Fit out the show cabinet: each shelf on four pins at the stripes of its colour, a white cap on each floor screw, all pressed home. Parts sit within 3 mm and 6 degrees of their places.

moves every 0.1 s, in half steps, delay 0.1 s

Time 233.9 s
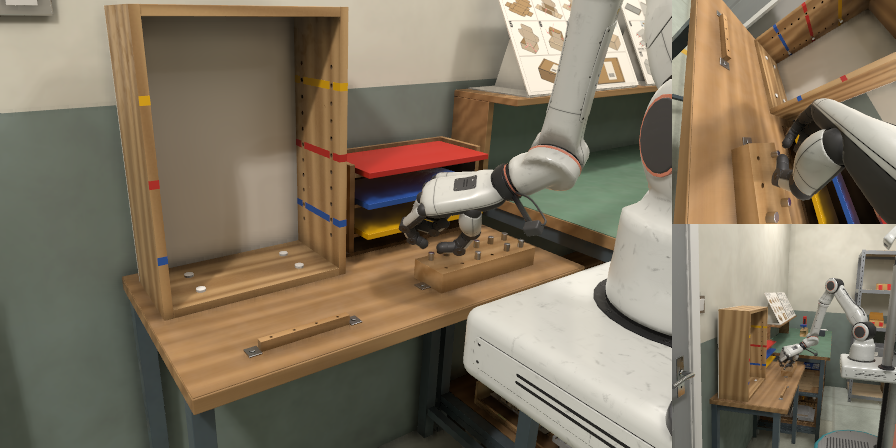C520 R546604502486588546404477515004t524548655i525585656m509562606r486557594l470555585e588458434

R501510498
R501506498
R501502498
hold
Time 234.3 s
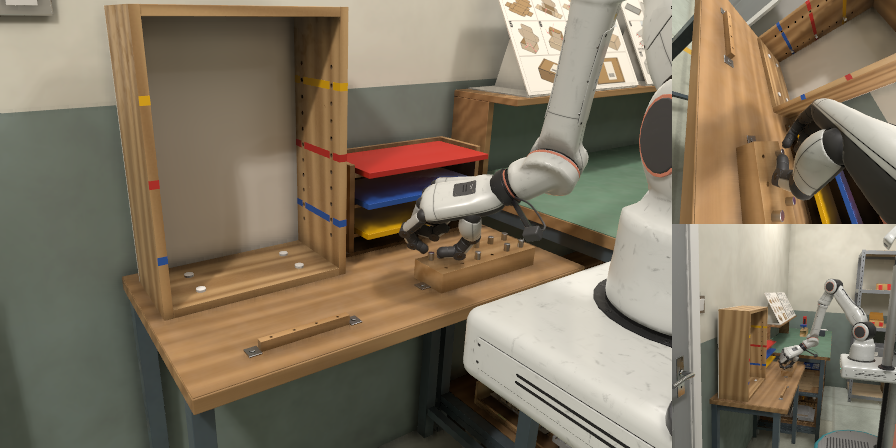C520 R547607502487588547404478515004t524548655i525585656m509562606r486557594l470555585e588460435

hold
Rt500504499i500497500
Rt500506499i500495500
Rt500505500
Rt500503500i500495500
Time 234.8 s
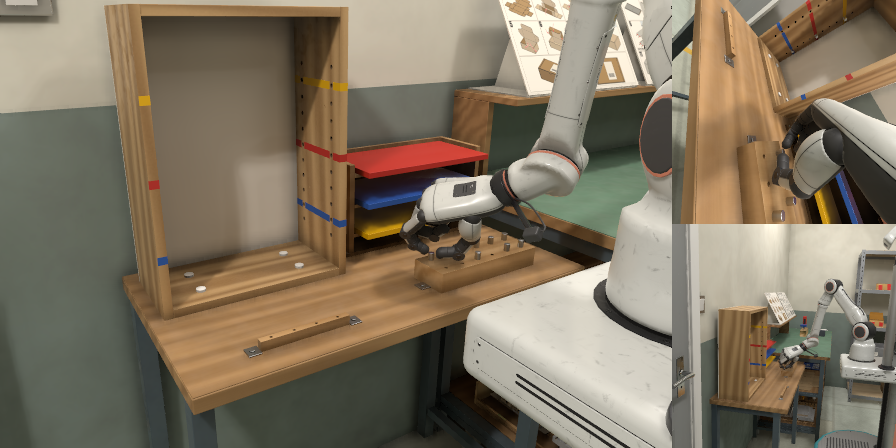C520 R547607501487588547404478515000t524551654i525583657m509562606r486557594l470555585e588460435

Rt500503500i500495500
Rt500499499i500499499m500500499r500500499l500500499
Rt501499499m500500497r500501497l500500498
Rm500500496l501501497
